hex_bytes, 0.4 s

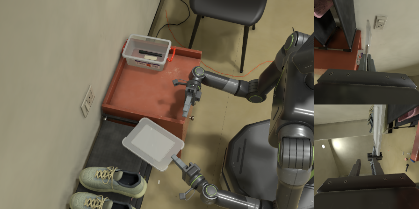R 96 1388 824, -30 0 -95, 0 100 0, 35. L 45 1442 630, -65 0 76, 0 -100 0, 3. Camera 1956, -2 85 53, 100 2 0

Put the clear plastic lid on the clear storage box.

800800804800800800AE87798D263D80846680CFFF
